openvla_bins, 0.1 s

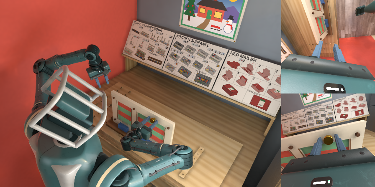R 64 152 1273, 63 -47 62, 78 39 -49, 41. L -201 -55 1227, 13 66 74, -88 42 -22, 36. Base. Camera 1154, 3 -80 -61

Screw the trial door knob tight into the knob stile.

128 128 128 102 148 102 95 128 128 128 128 128 128 83 128 128 128
